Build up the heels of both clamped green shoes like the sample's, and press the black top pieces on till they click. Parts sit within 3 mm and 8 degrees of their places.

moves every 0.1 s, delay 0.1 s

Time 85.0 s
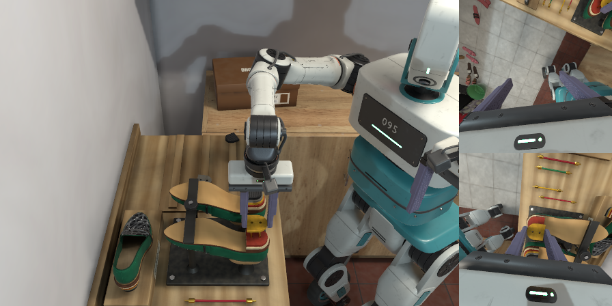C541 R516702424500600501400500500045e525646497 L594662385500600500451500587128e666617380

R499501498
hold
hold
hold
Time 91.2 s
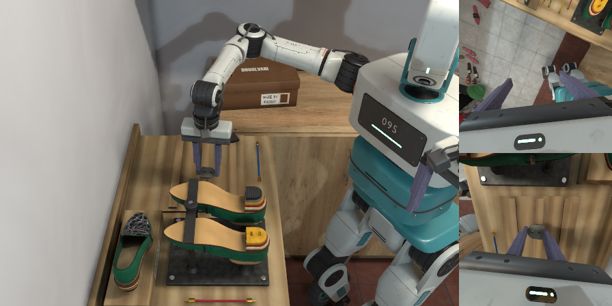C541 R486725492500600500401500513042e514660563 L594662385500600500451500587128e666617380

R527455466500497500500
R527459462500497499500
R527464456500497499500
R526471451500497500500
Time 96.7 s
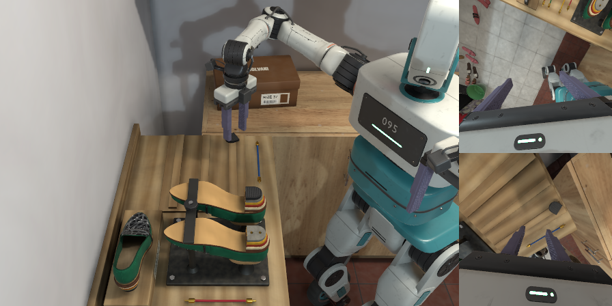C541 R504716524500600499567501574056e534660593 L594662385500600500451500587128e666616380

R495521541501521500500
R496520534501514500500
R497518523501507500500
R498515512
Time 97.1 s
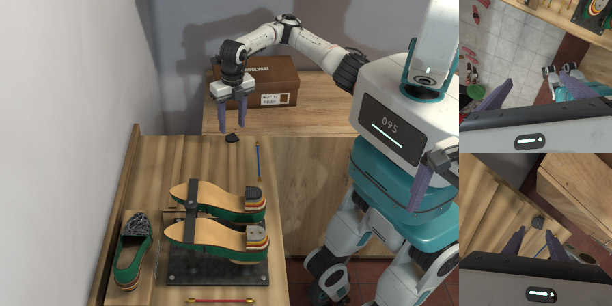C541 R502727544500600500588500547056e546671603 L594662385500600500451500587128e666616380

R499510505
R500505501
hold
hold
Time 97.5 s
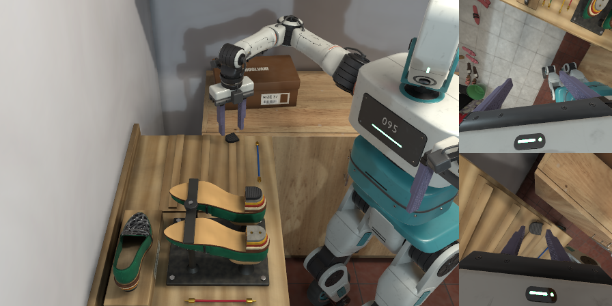C541 R501731546500600500589500546056e548673604 L594662385500600500451500587128e666616380

hold
R500503500
R500507499
R501512500
R501515500
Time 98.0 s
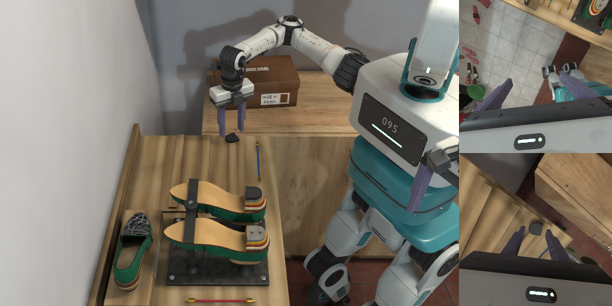C541 R502733546500600500589500547056e548673604 L594662385500600500451500587128e666616380

R500513500
R500510500500500500474
R500507500
hold
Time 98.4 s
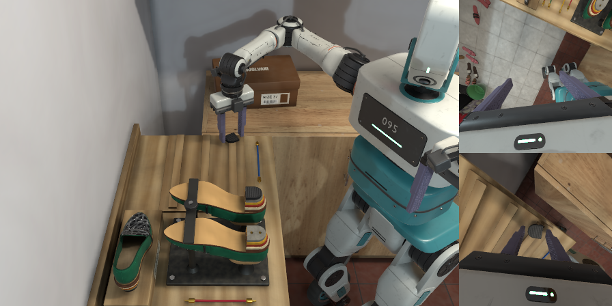C541 R502738546500600501588500547056e548673604 L594662385500600500451500587128e666616380

hold
R500500500
hold
hold
R500500500500500500490
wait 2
R500496500
R500489498500499500500
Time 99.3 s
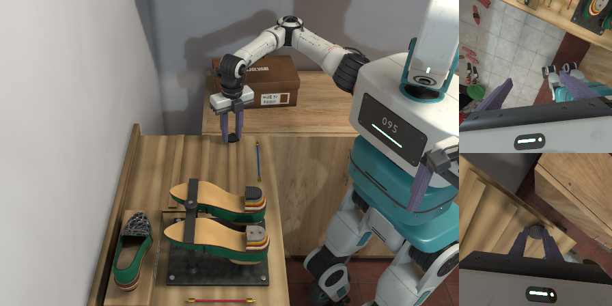C541 R502739546500600501588500547037e548673604 L594662385500600500451500587128e666616380

R501479486500493500500
R503472472500486500500
R504469461500479500500
R505470456500474500500e471473476
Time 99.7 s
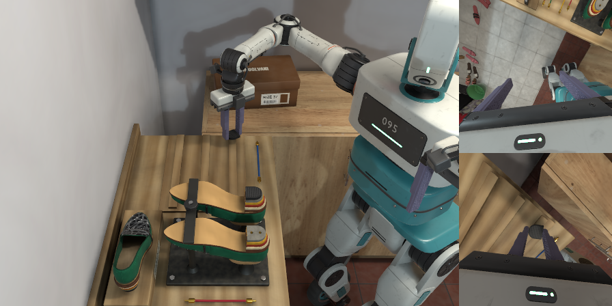C541 R502730539500600500583500556037e544670602 L594662385500600500451500587128e666616380

R505472453500470499500
R505474452499468499500
R506477452499466500500
R505478453499465500500
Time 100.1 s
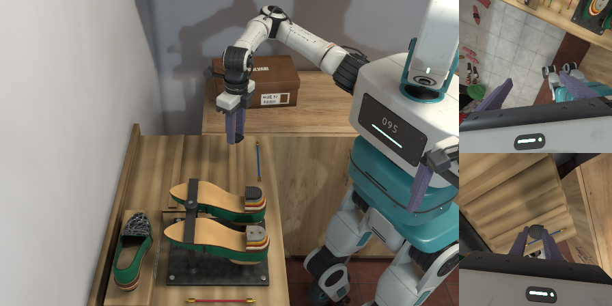C541 R505717519500600501550499587037e530657588 L594662385500600500451500587128e666616380

R505479452499464500500
R505481452499463500500e483477459
R505483452500463500500
R505484452500463500500
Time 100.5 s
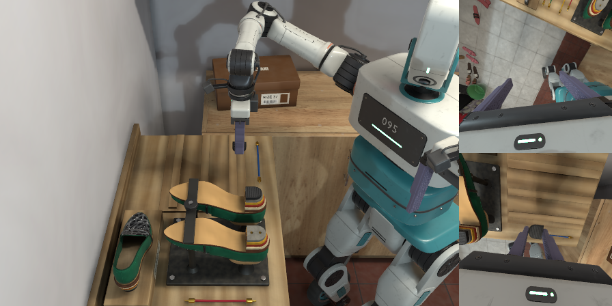C541 R507708497500600501496499600037e521647571 L594662385500600500451500587128e666616380

R505487451499463500500
R505488450499463500500
R505489450499464500500
R505491449499464500500e498494452
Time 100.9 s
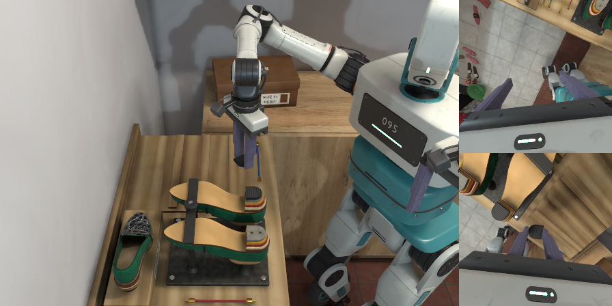C541 R510702475500600501442499581037e516641549 L594662385500600500451500587128e666616380

R505494448499465500500
R505497447499467500500
R505500446499469501500
R504503446499471501500
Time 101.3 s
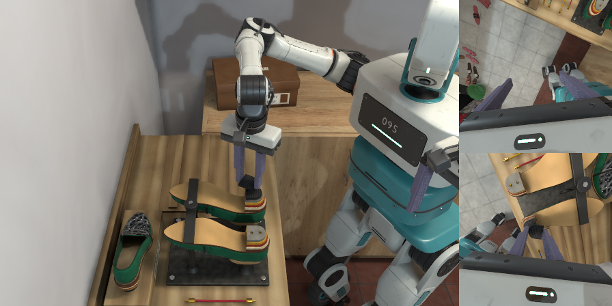C541 R512699452501600501408500540037e516640526 L594662385500600500451500587128e666616380

R504506450499475501500
R503508456499481501500
R502507466499490501500
R501506476
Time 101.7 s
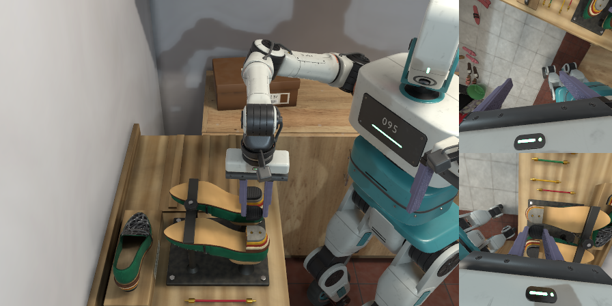C541 R515701430500600501400500503037e522644503 L594662385500600500451500587128e666616380

R500504486
R499502494500500500500
hold
R500500500
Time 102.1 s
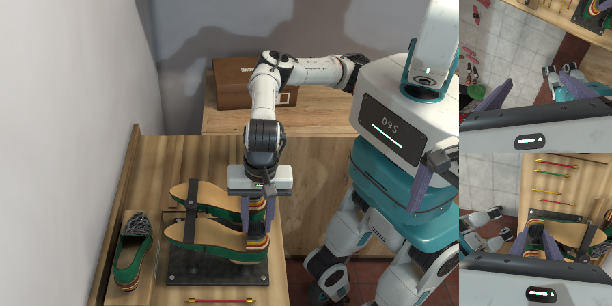C541 R515703422500600500400500500038e525646496 L594662385500600500451500587128e666616380

hold
hold
R499501500
R499503500
R500505500
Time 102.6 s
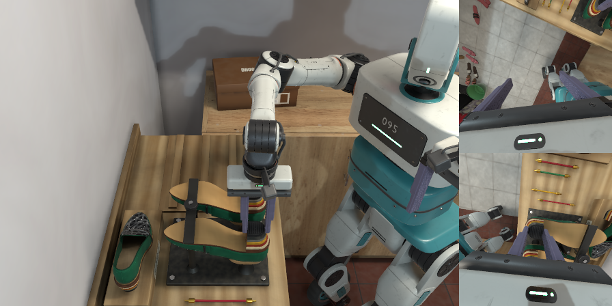C541 R515703422500600500400500500039e526646496 L594662385500600500451500587128e666616380

R500506500
R500505500
R500504500
R500506500
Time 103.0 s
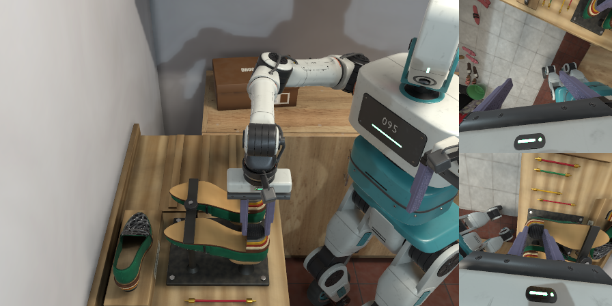C541 R515705422500600500400500500039e525647496 L594662385500600500451500587128e666616380

R500510500
R500513500
R500516500
R500518500
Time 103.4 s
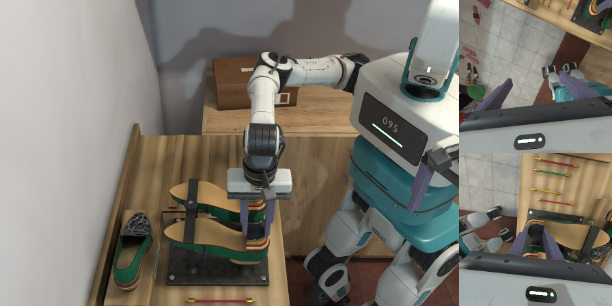C541 R515706422500600500400500500039e525647496 L595661386500600500451500587128e666616380

R500519500
hold
R500519500501499499500
hold
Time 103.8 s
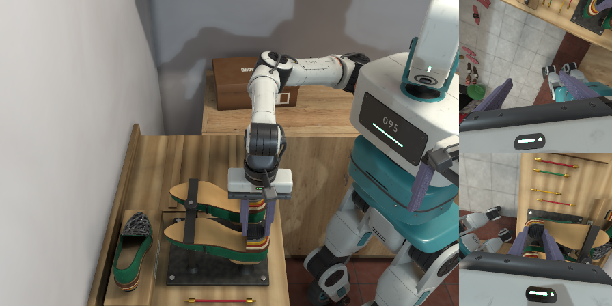C541 R515706422499600499400499501039e524647497 L595662386500600500451500587128e666616380

hold
R500513500
R500507500
R500503500
R500499500
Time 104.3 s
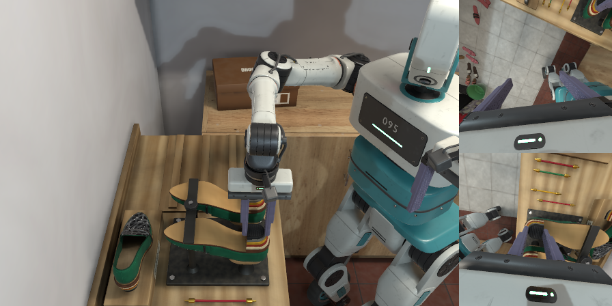C541 R515706422499600499400499500039e524647497 L595662385500600500451500587128e666617380

R500498500
hold
hold
R500498500500500499511
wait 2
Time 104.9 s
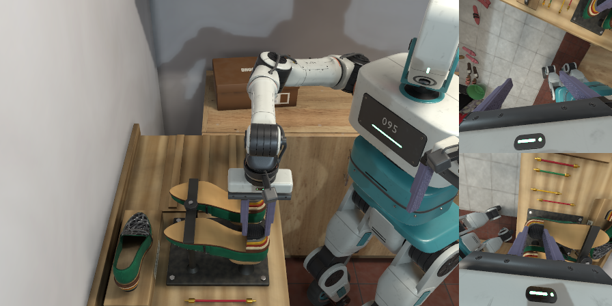C541 R515706422499600500400499500039e525647497 L594661385500600500451500587128e666616380

hold
hold
hold
R501499500
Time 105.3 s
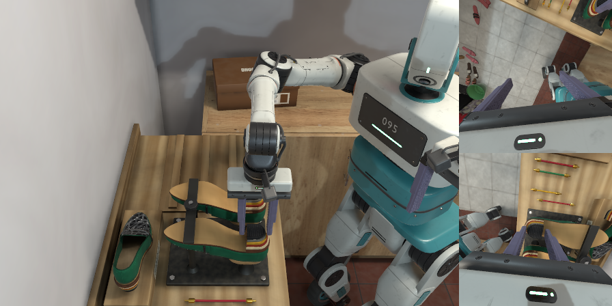C541 R515705422499600500400499500050e525646497 L594662385500600500451500587128e666616380

R501494500
R500482504
R500467511
R500458522
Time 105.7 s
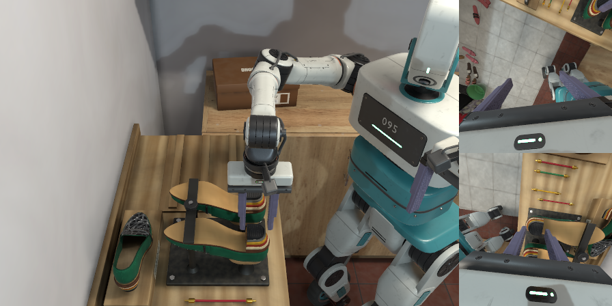C541 R515699424500600500400500500050e525645497 L594662385500600500451500587128e666616380

R500458531
R500465533
R500475529e497485524
R501484520
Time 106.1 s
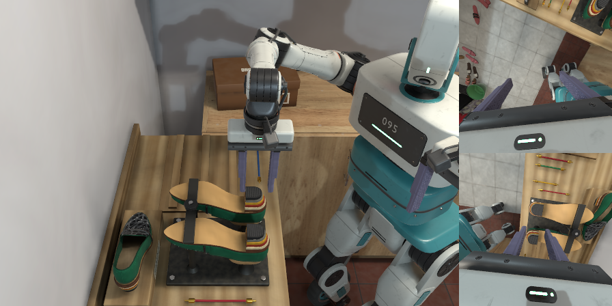C541 R515682436499600499400499500050e524636507 L594662385500600500451500587128e666616380

R501492511
R500497505
hold
hold
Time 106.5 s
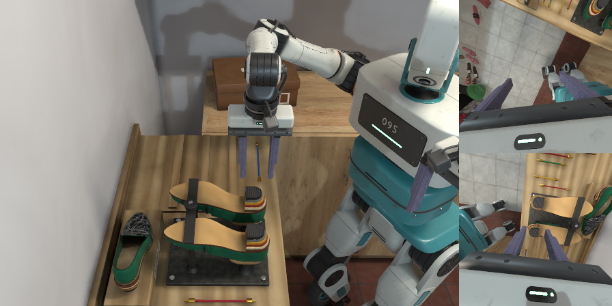C541 R515679441500600500400500500050e523633513 L594662385500600500451500587128e666617380

hold
hold
hold
hold
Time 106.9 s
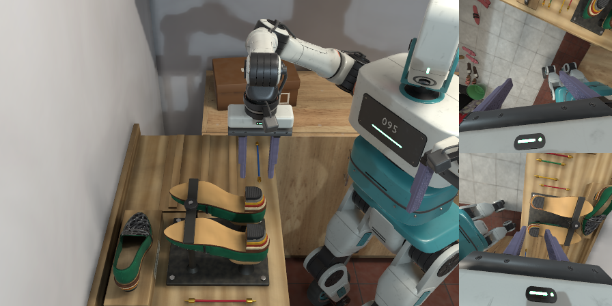C541 R515679441500600500400500500050e523633513 L594662385500600500451500587128e666617380

hold
hold
hold
hold
